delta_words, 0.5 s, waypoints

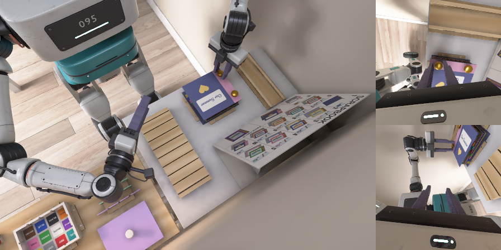R -102 645 286, 27 18 95, -20 97 -13, 50. L 160 787 495, 0 100 0, 74 0 -67, 32. Base. Camera 859, 4 94 33, 100 -4 0

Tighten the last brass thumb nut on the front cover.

R right 0 L ccw 15 close 20 B500500500
